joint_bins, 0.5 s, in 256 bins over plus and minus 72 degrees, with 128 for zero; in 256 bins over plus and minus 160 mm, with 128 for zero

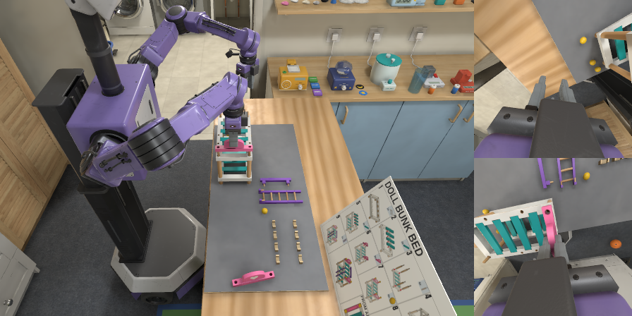R joints 135 27 62 109 -26 -91 94, 421 -63 230, 0 0 -100, -1 -100 0, 11. L joints 133 63 52 106 -39 -105 27, 480 320 190, 0 -1 -100, -66 -75 1, 30. Torso joints 703. Base. Camera 434 -801 926, 0 69 -72, 100 -1 -1

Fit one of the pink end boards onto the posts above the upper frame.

126 128 127 129 125 131 128 0 128 128 128 128 128 128 128 81 128 128 128 128
